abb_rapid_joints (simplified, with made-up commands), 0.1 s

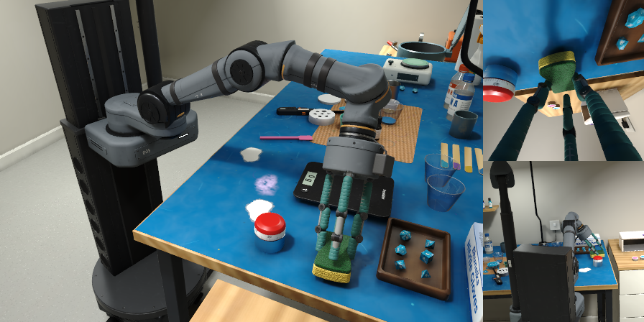R joints -5 -10 54 46 -62 91 32, 758 -13 53, 23 -52 -83, 63 73 -28, 48. Torso joints 607. Base. Camera 979 -480 543, -60 61 -53, 72 70 0
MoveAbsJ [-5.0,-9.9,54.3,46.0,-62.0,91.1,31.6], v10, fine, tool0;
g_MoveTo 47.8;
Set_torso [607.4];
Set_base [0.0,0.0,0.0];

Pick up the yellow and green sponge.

MoveAbsJ [-7.0,-7.4,51.7,41.8,-64.2,98.0,24.4], v200, fine, tool0;
g_MoveTo 46.6;
Set_base [-0.1,0.3,0.0];
